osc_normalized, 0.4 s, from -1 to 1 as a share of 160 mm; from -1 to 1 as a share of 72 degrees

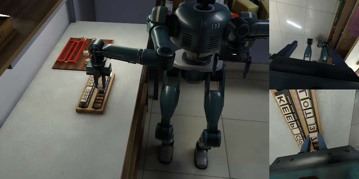R 362 -450 905, 1 0 -100, -6 100 0, 24. L 398 121 1069, 0 0 -100, 0 -100 0, 110. Base. Camera 1467 -58 1790, -77 -16 -62, -19 98 -1

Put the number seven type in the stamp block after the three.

[-0.003, 0.004, -0.044, 0.000, 0.000, 0.000, 0.79, 0.000, 0.000, 0.000, 0.000, 0.000, 0.000, -1.00, 0.000, 0.000, 0.000]
